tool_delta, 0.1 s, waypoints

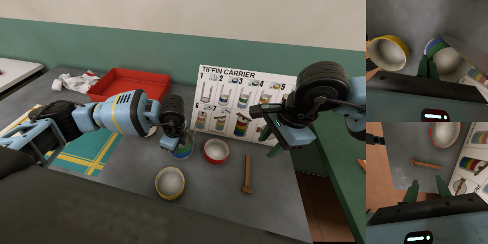R 249 364 215, 0 100 -1, -11 1 99, 44. L -30 485 273, -1 100 1, 41 0 91, 3. Base. Head 14 50. Camera 564, 0 77 64, 100 0 0

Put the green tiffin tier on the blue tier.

R500501500500500501500 L500500502500500500497 B500500500 E500500
